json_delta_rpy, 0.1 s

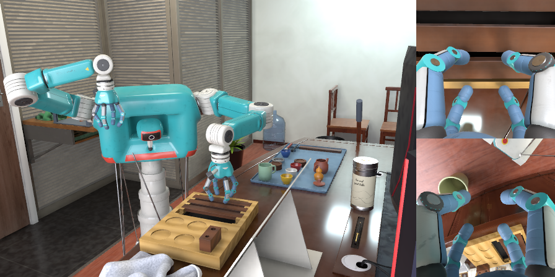R 310 -138 280, -1 0 -100, 24 97 0, 51, tips 0 -32 123, 32 0 123, 0 32 123, -32 0 123. L 538 223 56, -1 0 -100, 20 -98 0, 53, tips 0 33 123, 34 0 123, 0 -33 123, -34 0 123. Base. Camera 1635 3 564, -95 16 -26, 17 98 -3

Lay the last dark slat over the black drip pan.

{"right": {"grip": 0.41}, "left": {"position": {"x": -3.5, "y": 12.5, "z": 4.2}, "rotation": {"roll": 0.0, "pitch": 0.1, "yaw": 2.8}, "grip": 0.43}}
